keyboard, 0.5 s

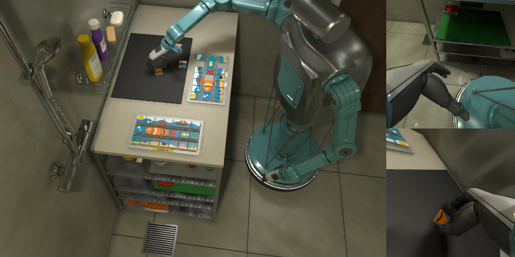R -186 1374 1265, 0 100 0, -98 0 -22, 44, tips 15 17 125, 21 76 125, 4 76 125. L 427 1747 847, 23 75 62, 81 -50 30, 96, tips 15 12 123, 21 -106 124, 4 -106 125. Base. Camera 2219, 0 84 54, 100 0 0

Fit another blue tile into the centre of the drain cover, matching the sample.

R> f19 z4 thumb 0 -2 0 index 0 1 0 middle 0 1 0
